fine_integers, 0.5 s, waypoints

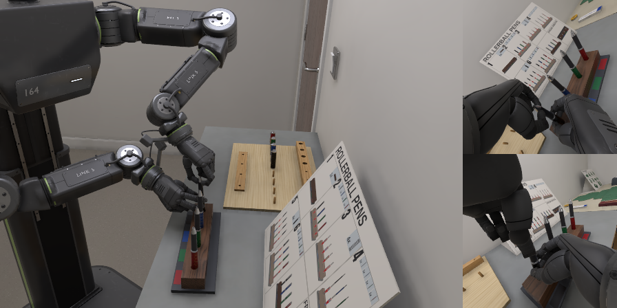R 467 122 72, 49 69 -53, 81 -58 0, 7, tips 12 29 104, 21 48 105, 4 50 106, -9 36 47, -18 35 43. L 467 123 118, 8 5 -100, -99 -7 -8, 0, tips 14 -31 90, 15 -51 91, 6 -37 59, -8 -33 55, -18 -33 49. Base. Camera 977 -480 616, -51 73 -46, 81 58 2
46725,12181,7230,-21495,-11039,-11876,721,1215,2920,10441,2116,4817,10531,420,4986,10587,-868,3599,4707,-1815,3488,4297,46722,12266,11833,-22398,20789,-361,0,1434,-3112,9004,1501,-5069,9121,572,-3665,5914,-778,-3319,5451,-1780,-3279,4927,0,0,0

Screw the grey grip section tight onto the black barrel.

46719,12115,7235,-21487,-11031,-11888,0,1414,4622,9841,1860,3860,10150,463,4212,10236,-898,3546,4656,-1781,3486,4299,46714,12265,11759,-22396,20788,-353,0,1515,-4125,8496,1707,-4050,8583,570,-3671,5852,-778,-3319,5459,-1754,-3283,4890,6,-4,-3
